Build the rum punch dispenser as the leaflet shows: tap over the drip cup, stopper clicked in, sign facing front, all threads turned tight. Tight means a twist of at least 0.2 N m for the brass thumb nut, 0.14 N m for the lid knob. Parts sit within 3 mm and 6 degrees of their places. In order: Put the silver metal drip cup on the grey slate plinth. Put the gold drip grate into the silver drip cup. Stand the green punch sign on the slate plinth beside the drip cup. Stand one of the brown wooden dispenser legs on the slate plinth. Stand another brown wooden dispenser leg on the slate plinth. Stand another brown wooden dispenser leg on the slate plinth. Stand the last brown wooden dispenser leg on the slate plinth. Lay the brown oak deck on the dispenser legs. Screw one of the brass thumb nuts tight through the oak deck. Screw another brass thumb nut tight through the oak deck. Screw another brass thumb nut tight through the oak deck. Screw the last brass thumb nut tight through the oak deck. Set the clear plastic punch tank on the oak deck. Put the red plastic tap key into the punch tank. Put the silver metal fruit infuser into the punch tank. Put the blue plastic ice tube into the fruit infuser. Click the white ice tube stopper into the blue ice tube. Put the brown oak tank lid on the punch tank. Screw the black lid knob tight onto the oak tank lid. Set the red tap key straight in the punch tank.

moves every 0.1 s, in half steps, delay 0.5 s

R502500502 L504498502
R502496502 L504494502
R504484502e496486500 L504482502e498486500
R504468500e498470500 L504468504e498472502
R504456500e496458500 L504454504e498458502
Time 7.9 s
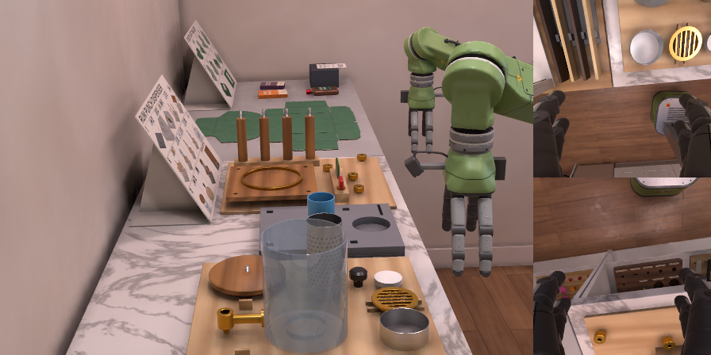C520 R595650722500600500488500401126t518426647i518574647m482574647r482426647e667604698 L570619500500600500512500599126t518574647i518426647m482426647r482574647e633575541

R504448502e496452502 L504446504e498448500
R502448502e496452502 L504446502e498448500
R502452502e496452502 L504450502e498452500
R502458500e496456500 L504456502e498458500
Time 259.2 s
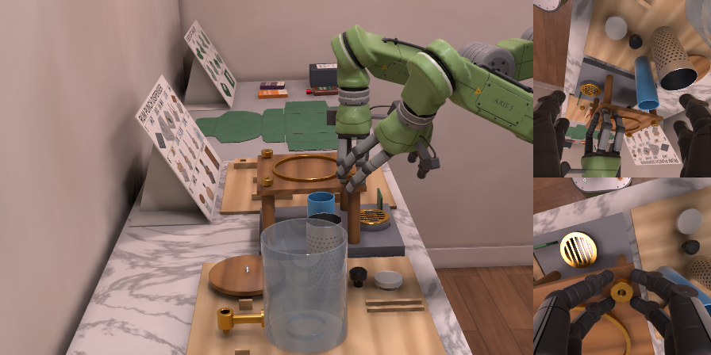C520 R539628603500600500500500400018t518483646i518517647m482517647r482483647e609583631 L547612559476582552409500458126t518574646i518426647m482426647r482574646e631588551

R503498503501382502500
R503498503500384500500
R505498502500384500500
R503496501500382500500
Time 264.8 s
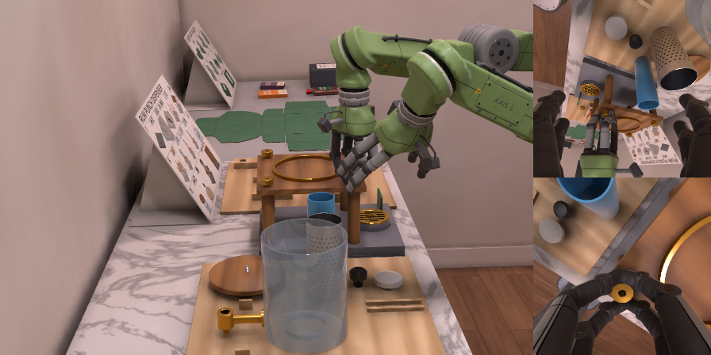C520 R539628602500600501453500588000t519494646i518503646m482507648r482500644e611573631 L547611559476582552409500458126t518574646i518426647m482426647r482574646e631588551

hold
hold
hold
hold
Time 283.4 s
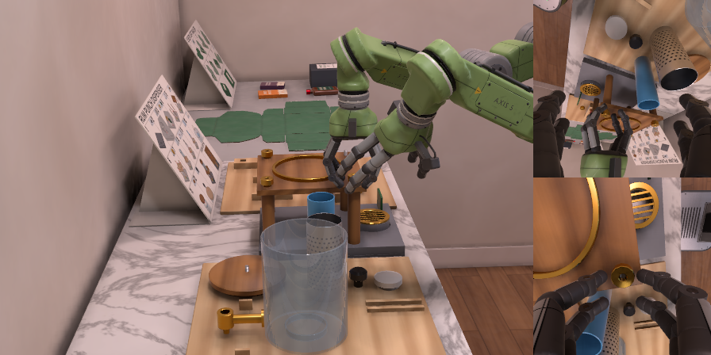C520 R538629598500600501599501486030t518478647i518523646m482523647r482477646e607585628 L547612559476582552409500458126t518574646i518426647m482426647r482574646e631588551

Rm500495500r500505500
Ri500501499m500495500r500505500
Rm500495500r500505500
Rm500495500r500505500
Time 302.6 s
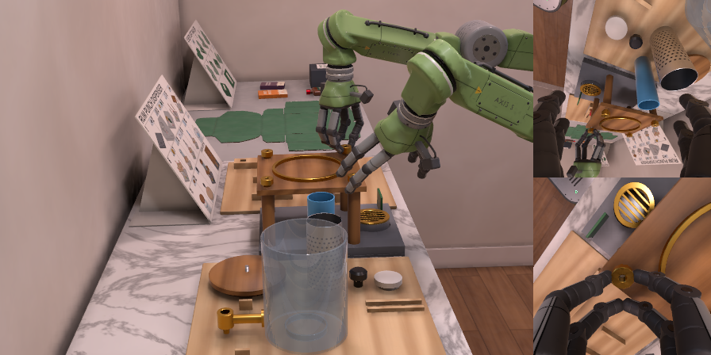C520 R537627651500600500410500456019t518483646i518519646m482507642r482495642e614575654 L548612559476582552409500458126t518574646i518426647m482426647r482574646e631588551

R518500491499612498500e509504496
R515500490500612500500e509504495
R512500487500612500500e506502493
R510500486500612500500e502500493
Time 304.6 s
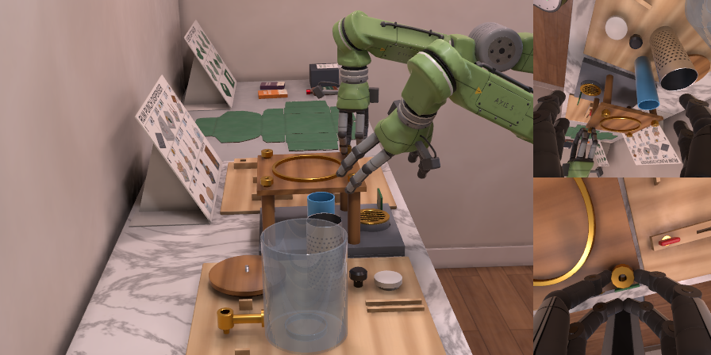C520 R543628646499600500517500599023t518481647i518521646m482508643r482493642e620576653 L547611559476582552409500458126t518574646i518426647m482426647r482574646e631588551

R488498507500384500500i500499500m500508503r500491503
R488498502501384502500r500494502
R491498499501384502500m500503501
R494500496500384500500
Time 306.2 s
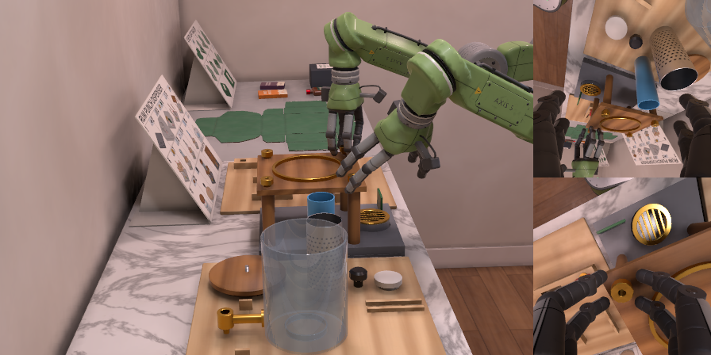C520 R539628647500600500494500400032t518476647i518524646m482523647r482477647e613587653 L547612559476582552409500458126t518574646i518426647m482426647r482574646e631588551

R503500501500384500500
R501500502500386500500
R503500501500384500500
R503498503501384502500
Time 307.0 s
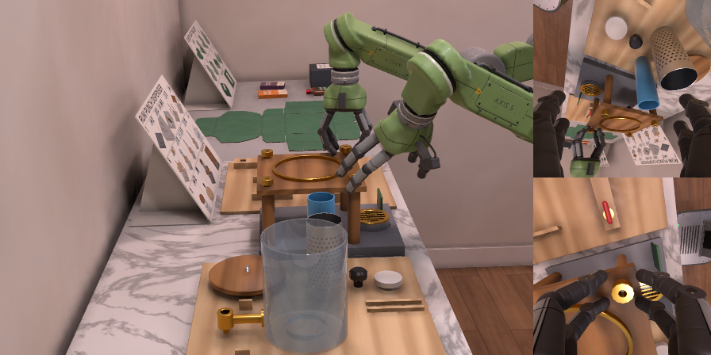C520 R539628646500600500600500498032t518476647i518524646m482523647r482477647e612590652 L547612559476582552409500458126t518574646i518426647m482426647r482574646e631588551

hold
hold
hold
Rt500503500i500498500m500497500r500503500
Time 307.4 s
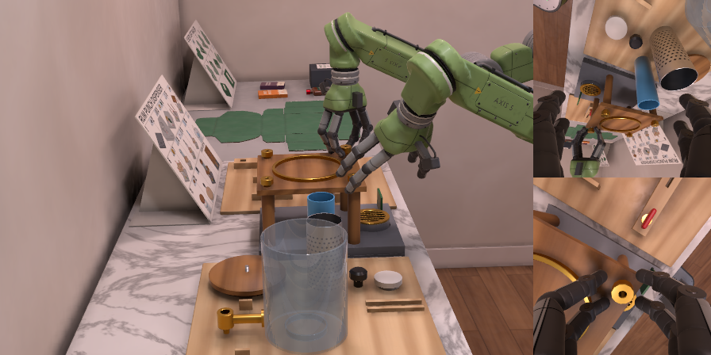C520 R539628647500600500579500562032t518476647i518524646m482523647r482477647e612592652 L547611559476582552409500458126t518574646i518426647m482426647r482574646e631588551

Rt500506500i500495500m500495500r500505500
R505498502500502500500m500495500r500505500
Rt500506500i500495500m500495500r500505500
R503498501498504501500t500506500i500495500m500495500r500505500
Rt500506500i500495500m500495500r500505500
R503498501500502500500t500506500i500495500m500495500r500505500
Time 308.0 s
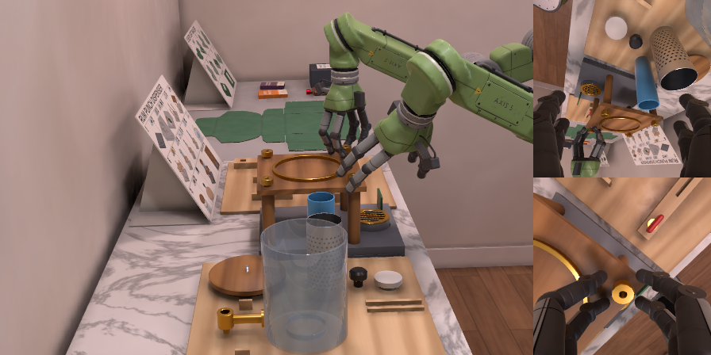C520 R539628647500600500576500565030t518477647i518523646m482522647r482478647e611592652 L547612559476582552409500458126t518574646i518426647m482426647r482574646e631588551

R503498501500502500500t500506500i500495500m500495500r500505500
Rt500506500i500495500m500495500r500505500
R505498502501504502500t500506500i500495500m500494500r500505500
R505498502500508500500i500495500m500494500r500505500
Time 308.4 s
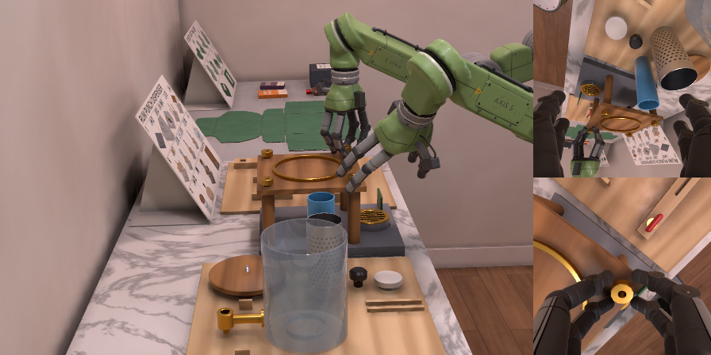C520 R539628647500600500577501563016t518485647i518517646m482516647r482484647e612592653 L547612559476582552409500458126t518574646i518426647m482426647r482574646e631588551

R503498501500514500500t500501500i500495500m500494500r500506500
R503498501500530500500i500495500m500499499
R504500500500552500500t500508496i500492496m500490495r500508496
R503500501500580500500t500519490i500479487m500475485r500522487
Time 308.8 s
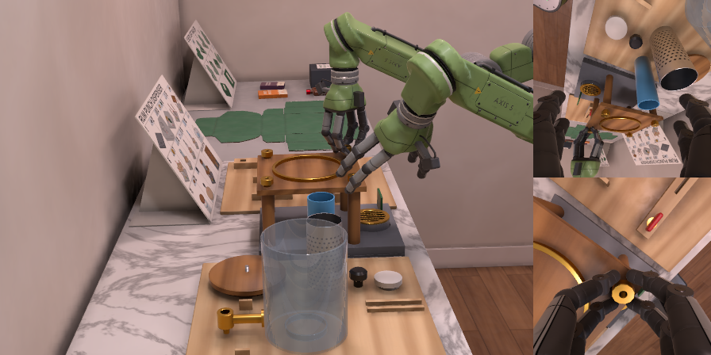C520 R539628647500600500578500562003t518493647i518511647m482510647r482489647e612592653 L547612559476582552409500458126t518574646i518426647m482426647r482574646e631588551

R503498501500604500500t500522488i500474483m500470482r500526483
R503498501500614500500t500522488i500473483m500470482r500527483
R504496500498616501500t500523486i500470481m500468479r500529480
R504496500498618501500t500525484i500467478m500465476r500532477
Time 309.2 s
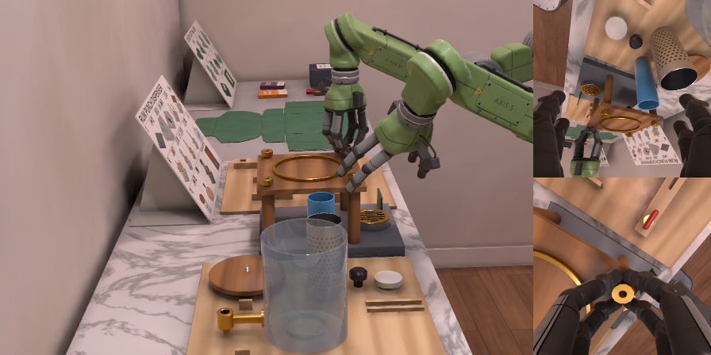C520 R539628647500600500591500542000t518493647i518507647m482508647r482494647e612591653 L547612559476582552409500458126t518574646i518426647m482426647r482574646e631588551

R503496501500618500500t499525483i500467477m500465475r500532477
R503496501500616500500
R503496501500616500500i500468477
R503496501498618501500
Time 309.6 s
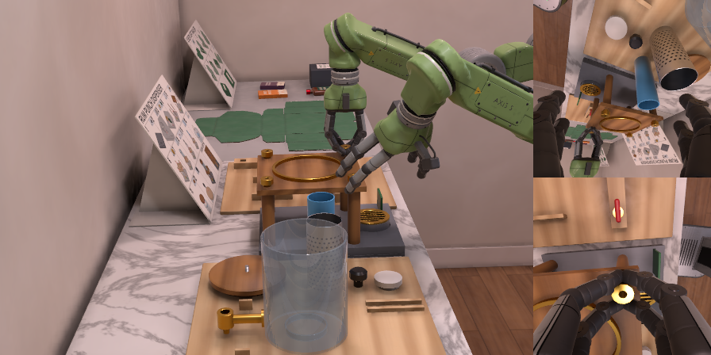C520 R539629647500600500597500474000t519497646i518504645m482505646r482496645e613588653 L547612559476582552409500458126t518574646i518426647m482426647r482574646e631588551

R503496501498618501500m500464474
R503496501500618500500
R503496501499616498500
R503496501498616501500
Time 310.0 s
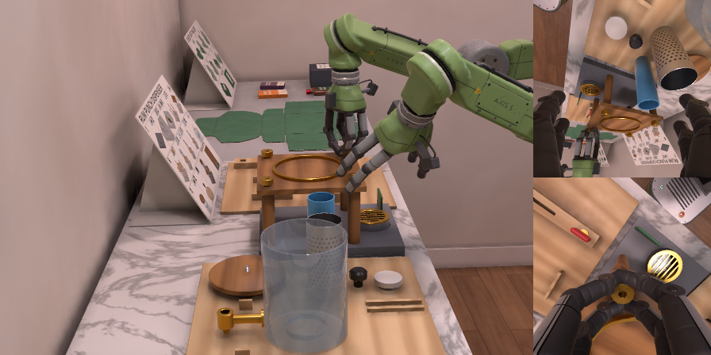C520 R539629647499600500543501410000t519497646i518504644m482505646r482498644e615583653 L547611559476582552409500458126t518574646i518426647m482426647r482574646e631588551

R503496501498618501500
R503496501500618500500e498486501
R503496501500618500500e496494500
R503496501500616500500i500469478e498496501
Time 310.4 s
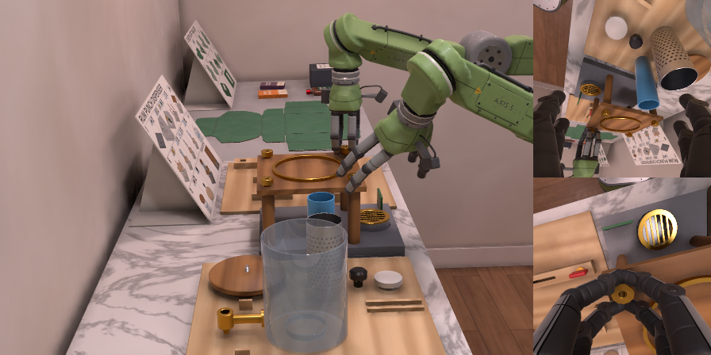C520 R539629647500600500449500414000t519496646i518504644m482505646r482499644e615578653 L547612559476582552409500458126t518574646i518426647m482426647r482574646e631588551

R503496501498616501500e496498501
R503496501498618501500m500464473e496502501
R503496501500618500500e496500500
R503496501500618500500e496498500
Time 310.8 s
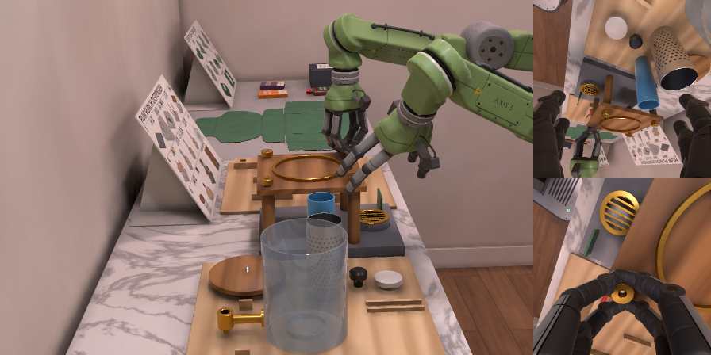C520 R539629647500600500403500474000t519496646i518503644m482505646r482499644e616575653 L547612559476582552409500458126t518574646i518426647m482426647r482574646e631588551

R503496501500618500500e498496501
R503496501498618501500e496500501
R503496501498614501500
R503496501500596500500e498488501
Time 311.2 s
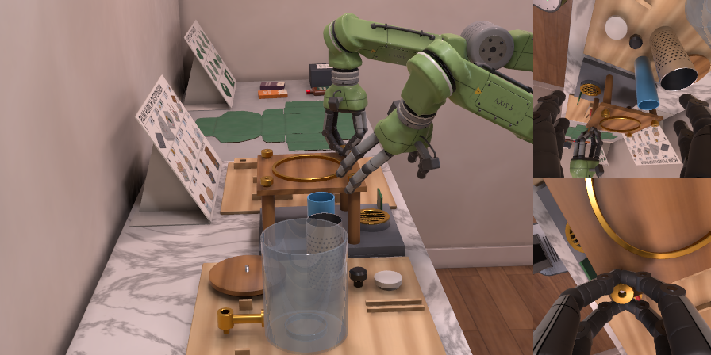C520 R539629647500600500424500565000t519495647i518503644m482505647r482499644e616575653 L547612559476582552409500458126t518574646i518426647m482426647r482574646e631588551

R503496501500572500500e496498500
R503496501500540500500t500526484i500471481m500466476r500527481
R503496501500514500500t500521488i500477486m500470481r500522486
Rt499520488i500479487m500472482r500521487
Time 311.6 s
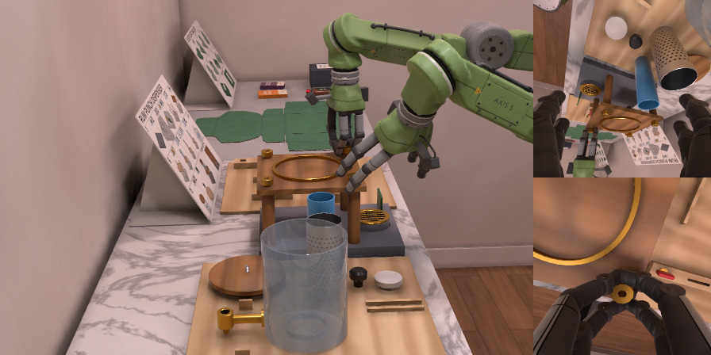C520 R539629647499600500490500600000t519495647i518503644m482506647r482499644e616575653 L547612559476582552409500458126t518574646i518426647m482426647r482574646e631588551

hold
Rt499521488
hold
Rm500472483
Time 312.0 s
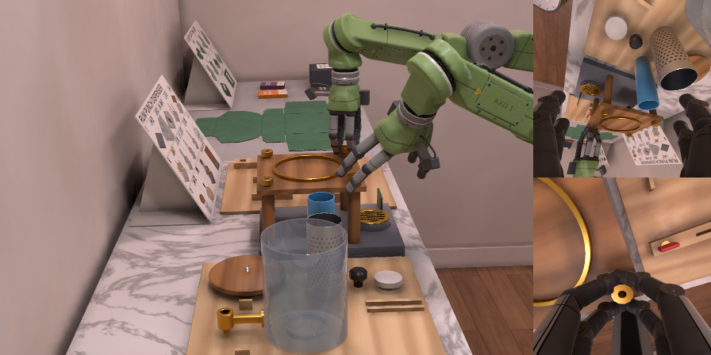C520 R539629647500600500534500594000t519495647i518503644m482506647r482499644e616574653 L547612559476582552409500458126t518574646i518426647m482426647r482574646e631588551

R503494501
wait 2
R503494501500496500500i500479488r500520488
R503494501500490500500t500513492i500486492m500481488r500512492
R503494501500472500500t500499497i500501499m500497496r500497499
R503494501501450502500t500489500i500512503m500509500r500486503
R503494501499420503500t499488501i500514503m500512501r500485503
R504496500500396500500t499488502i500514503m500514502r500486503
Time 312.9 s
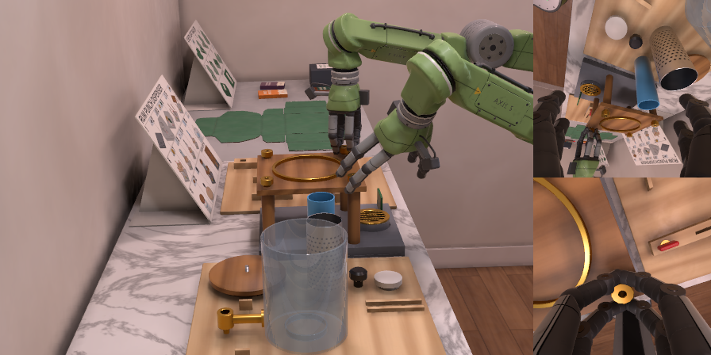C520 R539629647500600500533500594000t519495647i518503644m482506647r482499644e616574653 L547612559476582552409500458126t518574646i518426647m482426647r482574646e631588551

R505502502502384499500t500495500i500506501m500510501r500493501
R503502501500382500500t500499500m500503500r500498500
R503502501500382500500i500499500m500499500r500501500
R503500501500382500500
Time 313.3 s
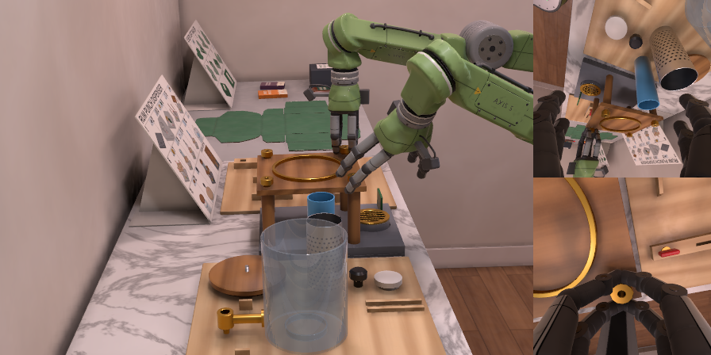C520 R538628647499600500506500600002t519490645i518509645m482508645r482492645e616575653 L547612559476582552409500458126t518574646i518426647m482426647r482574646e631588551

R503498501500382500500
R505498502500382500500
R505498502500382500500
R503498501500382500500
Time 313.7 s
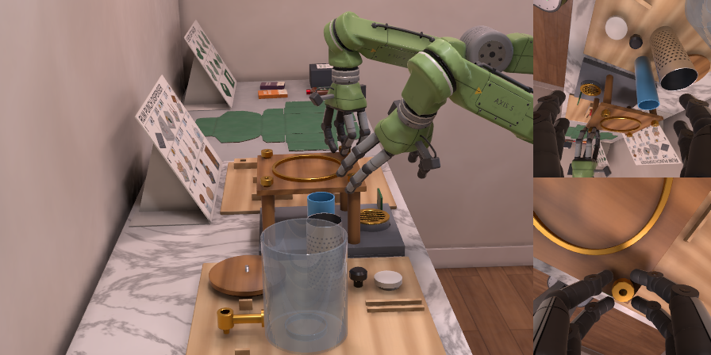C520 R539628647499600500429500570019t519483646i518517647m482519647r482483647e615579653 L547612559476582552409500458126t518574646i518426647m482426647r482574646e631589551

R501498502501382502500
R503500501501382502500
R504500500500382500500
R503498501500382500500
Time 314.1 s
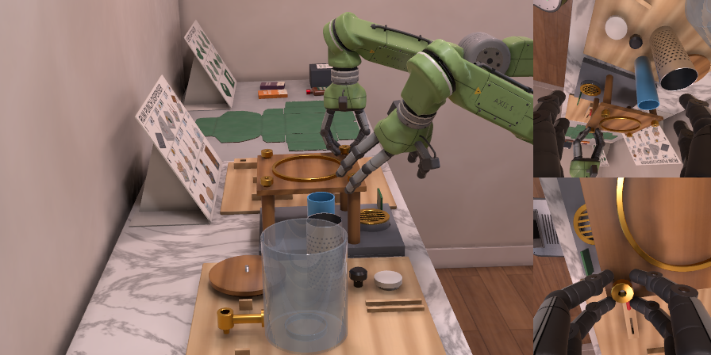C520 R539628647500600500400500490017t518483647i518517647m482517646r482484647e615582653 L547612559476582552409500458126t518574646i518426647m482426647r482574646e631589551

R503498501500382500500
R503498501501382502500
R503498501501382502500e497504499
R503498501500382500500
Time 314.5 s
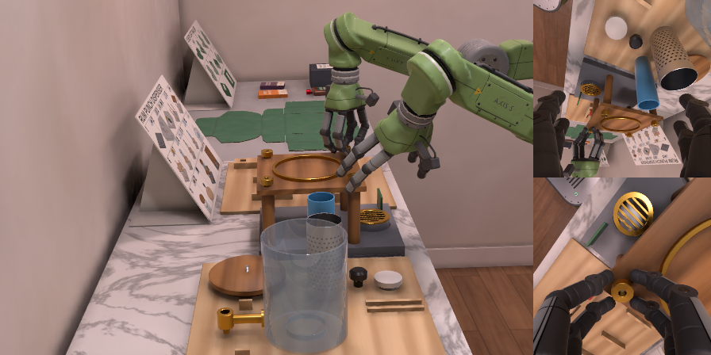C520 R539628647500600500453500411017t518483647i518517647m482517646r482484647e614586653 L547612559476582552409500458126t518574646i518426647m482426647r482574646e631589551

R504498500500382500500e496500500
R504498500501382502500e498500501
R503500503501382502500e498498501
R503500501501382502500
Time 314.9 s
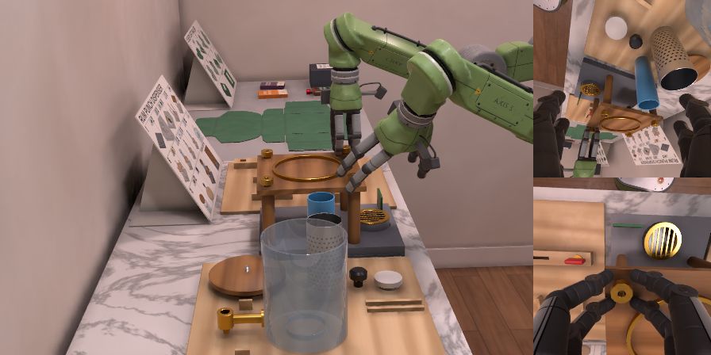C520 R539628647499600500538500408017t518483647i518516647m482517646r482484647e613588653 L547612559476582552409500458126t518574646i518426647m482426647r482574646e631588551

R503498501501382502500
R503496501500386500500
R503498501500404500500
R503498501501426502500
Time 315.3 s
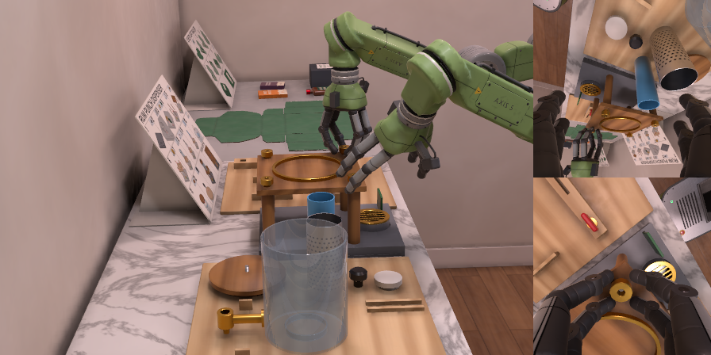C520 R539628646500600500592500460017t518483647i518516647m482517646r482484647e613588653 L547612559476582552409500458126t518574646i518426647m482426647r482574646e631588551

R505498502501460502500
R505498502500486500500
hold
R503498501
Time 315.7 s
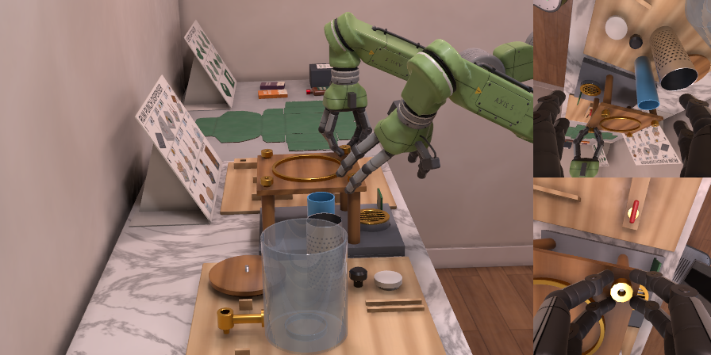C520 R539628647500600500590500543017t518483647i518516647m482517646r482484647e612590653 L547612559476582552409500458126t518574646i518426647m482426647r482574646e631588551

Rt500503500i500497500m500498500r500503500
R503498501500502500500t500505500i500495500m500495500r500505500
Rt500505500i500495500r500505500
R503498501500502500500t500505500i500495500m500495500r500505500
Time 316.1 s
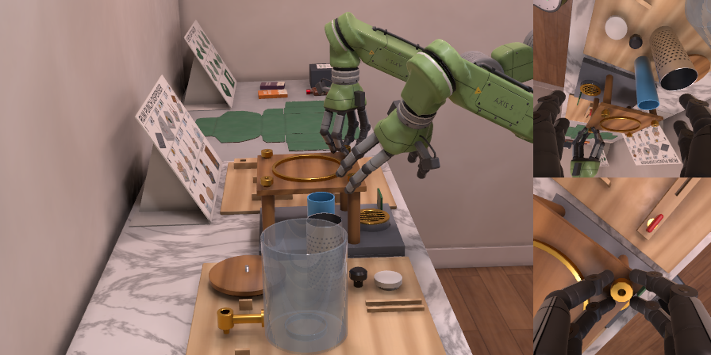C520 R539628647500600500576500565017t518483647i518516647m482517646r482484647e612591653 L547611559476582552409500458126t518574646i518426647m482426647r482574646e631588551

R503498501500504500500t500505500i500495500m500495500r500505500
Rt500505500i500495500m500495500r500505500e504488500
R504498500500504500500t500505500i500495500m500495500r500505500
R504498500500506500500t500504500i500495500m500495500r500505500
R504498500500514500500t500508496i500488495m500489495r500512495
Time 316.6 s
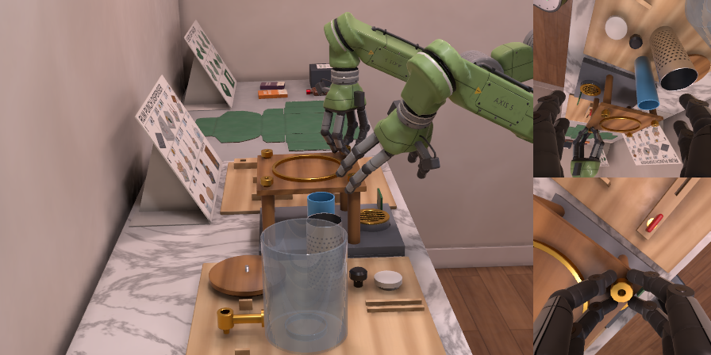C520 R539628647500600500577500564008t518488647i518512647m482513646r482488647e612591653 L547612559476582552409500458126t518574646i518426647m482426647r482574646e631588551

R503500501500532500500t500516492i500477488m500478488r500522488
R503500501500552500500t500521488i500470481m500471482r500530481
R503498503500580500500r500528482
R503498501498604501500i500472482r500527483
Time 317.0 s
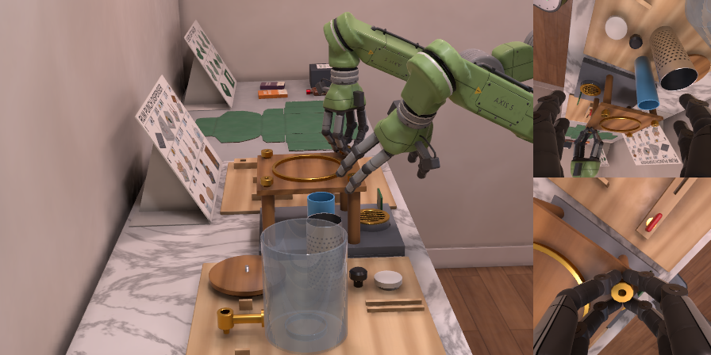C520 R539628647500600500579500561000t518494647i518508647m482508647r482493647e612590652 L547612559476582552409500458126t518574646i518426647m482426647r482574646e631588551

R503496501500614500500t499520488i500471481m500470481r500528481
R503496501500616500500t499523486i500468478m500467478r500531478
R503498501500618500500t499525483i500465474m500464474r500534474
R503496501500618500500r500534475
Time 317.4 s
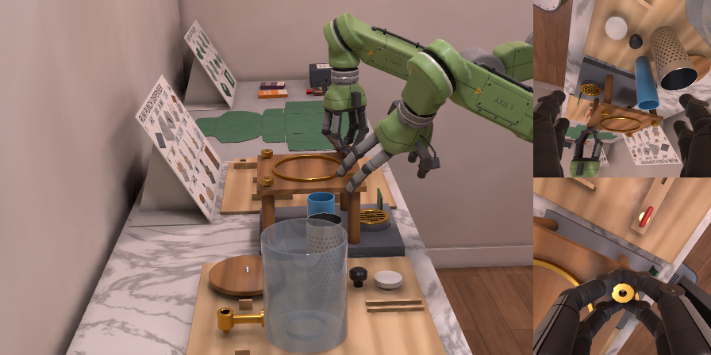C520 R539628647500600500593500535000t519497646i518503646m482505646r482498645e613588653 L547612559476582552409500458126t518574646i518426647m482426647r482574646e631588551

R503496501500616500500
R503496501500616500500
R503496501500618500500
R503496501498618501500t499525484
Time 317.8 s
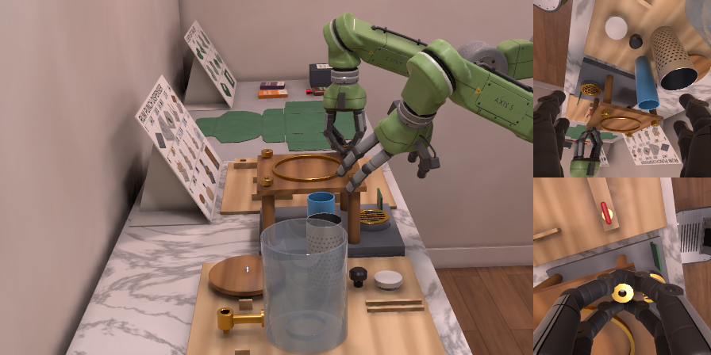C520 R539628647500600500589500454000t519497646i518503645m482505646r482498645e614584653 L547612559476582552409500458126t518574646i518426647m482426647r482574646e631588551

R502496499498616501500
R502496499500618500500
R503496501500618500500
R503496501500616500500e498492501
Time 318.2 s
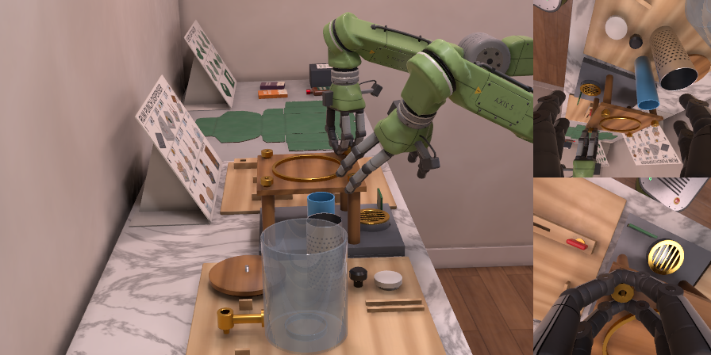C520 R539628647500600500522500402000t519497645i518503645m482505646r482498645e615579653 L547612559476582552409500458126t518574646i518426647m482426647r482574646e631588551

R503496501500616500500e496504500
R503496501500618500500e496502500
R503496501498618501500t499526483e496498501
R503496501498618501500e498496501
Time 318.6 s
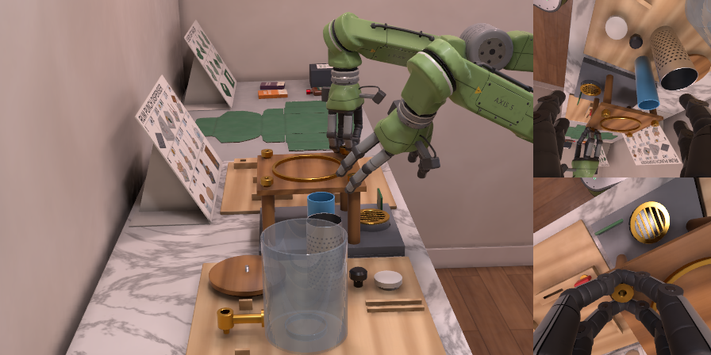C520 R539628647500600500439500421000t519496646i518503645m482505646r482499645e616574653 L547611559476582552409500458126t518574646i518426647m482426647r482574646e631588551

R503496501500618500500e496498500
R503496501500618500500e496498500
R503496501500618500500e498498501
R503496501500616500500i500466475e496502501
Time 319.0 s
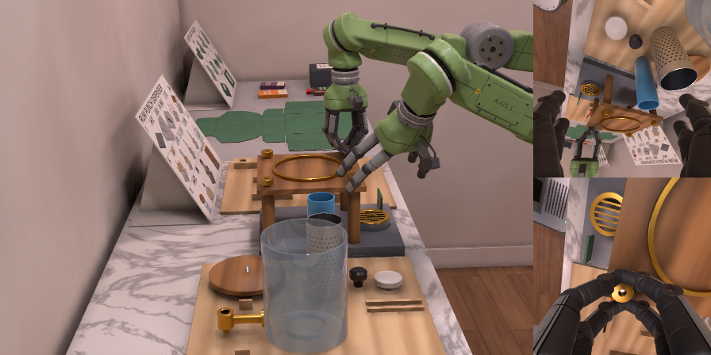C520 R539628647500600500400500495000t519496646i518503645m482505646r482499645e616575653 L547611559476582552409500458126t518574646i518426647m482426647r482574646e631588551

R503496501500616500500
R503496501498614501500
R503496501498598501500
R503496501500574500500
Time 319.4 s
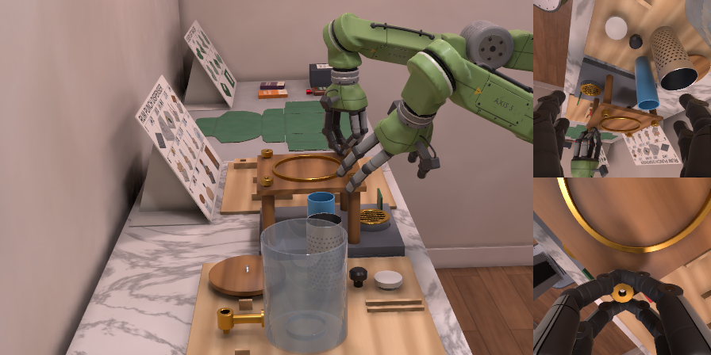C520 R539628647500600500440500580000t519496646i518503645m482506647r482499644e616575653 L547612559476582552409500458126t518574646i518426647m482426647r482574646e631588551

R503496501500540500500m500462472
Rt499522487i500472482m500469479r500525483e498524501
R503496503501502502500t499520489i500475485m500471482r500522486
Rt499521487i500474483m500469480r500524484
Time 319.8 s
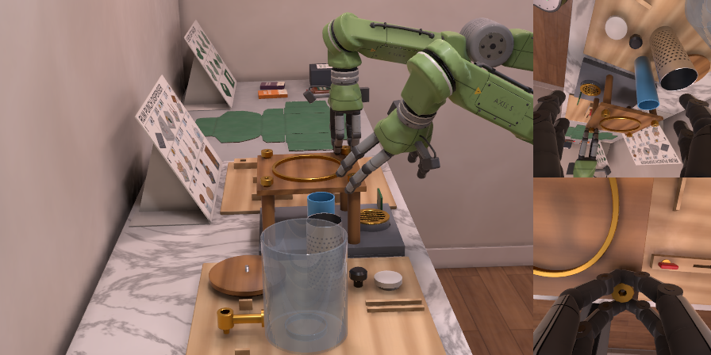C520 R539628647500600499517501599000t519495646i518502645m482506647r482499644e616572653 L547611559476582552409500458126t518574646i518426647m482426647r482574646e631588551

Rt500520488i500475484m500471482r500523485
Ri500476485m500472483r500522486
R503496501500496500500t500513492i500484490m500480488r500514491
R503498501500488500500t499500498i500501498m500496496r500497499
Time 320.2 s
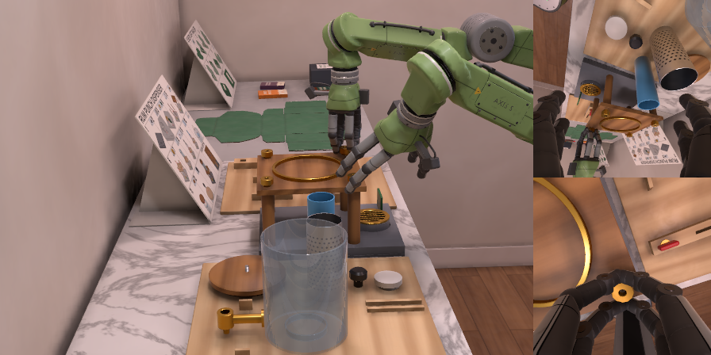C520 R539628647500600500534500594000t519495647i518502645m482506647r482500644e616572653 L547612559476582552409500458126t518574646i518426647m482426647r482574646e631589551

R503496501500470500500t499490500i500513501m500509499r500486502
R504496500500450500500t499488501i500514502m500511501r500485503
R504496500500420500500t499488502i500515503m500512502r500485503
R504500500500396500500t500495500i500508501m500506501
R503500501500384500500t500499500i500502500m500502500r500497500
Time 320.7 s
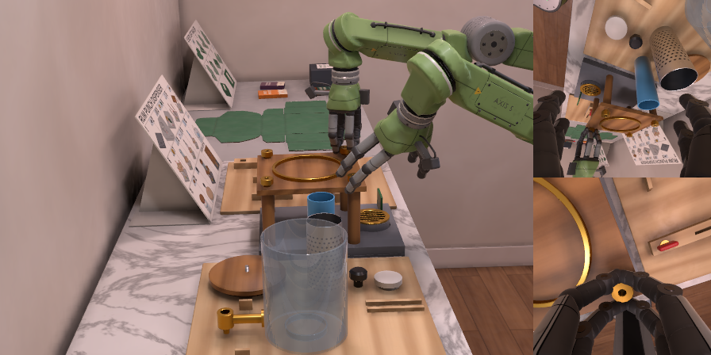C520 R539628647499600500532500595000t519495646i518502645m482506647r482499644e616572653 L547612559476582552409500458126t518574646i518426647m482426647r482574646e631589551

R503500501500382500500t500501500
R503500501500382500500i500499500r500501500
R503500501500382500500
R503498501501382502500
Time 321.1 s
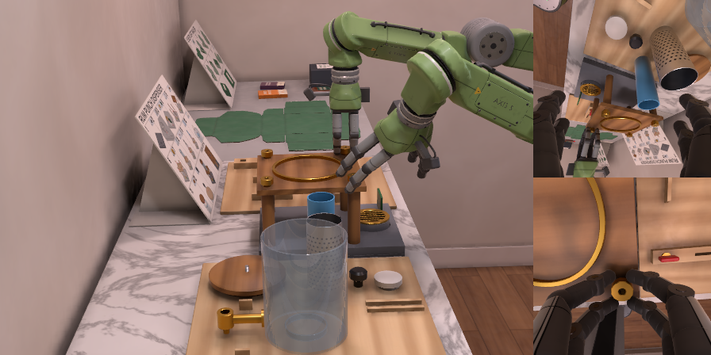C520 R539628647500600500486500599017t518483647i518516647m482516647r482484647e616575653 L547611559476582552409500458126t518574646i518426647m482426647r482574646e631589551

R503498501501382502500
R505500502500382500500
R503498501500382500500
R503498501500382500500
